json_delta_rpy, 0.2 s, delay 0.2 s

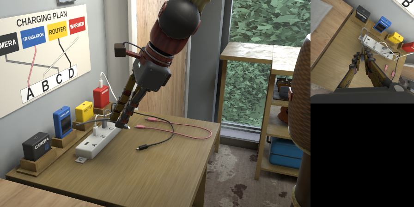R 636 393 125, 48 -1 -87, 43 -87 25, 12. Base. Camera 377 1036 457, 24 -89 -39, -96 -26 1

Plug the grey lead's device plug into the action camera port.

{"arm": {"position": {"x": 33.4, "y": 11.6, "z": 7.3}, "rotation": {"roll": 4.1, "pitch": -10.2, "yaw": -3.2}, "grip": 0.00}}
